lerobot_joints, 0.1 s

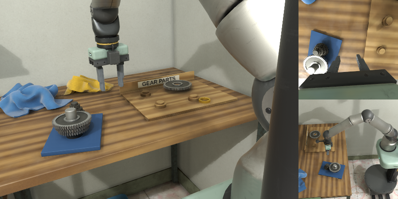R joints -13 39 -12 88 8 49 -7, 632 50 121, 8 -1 -100, 11 -99 2, 51. Torso joints 486. Base. Camera -121 258 357, 85 -38 -35, -42 -90 -5
{"j1.pos": -13.1, "j2.pos": 39.1, "j3.pos": -11.6, "j4.pos": 88.3, "j5.pos": 8.5, "j6.pos": 49.0, "j7.pos": -7.3, "grip.pos": 46, "t1.pos": 485.9, "forward.pos": 0.0, "left.pos": 0.0, "turn_left.pos": 0.0}

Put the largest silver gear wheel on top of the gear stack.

{"j1.pos": -8.7, "j2.pos": 41.3, "j3.pos": -12.3, "j4.pos": 85.6, "j5.pos": 9.5, "j6.pos": 48.3, "j7.pos": -8.4, "grip.pos": 46, "t1.pos": 485.9, "forward.pos": 0.0, "left.pos": 0.0, "turn_left.pos": 0.0}
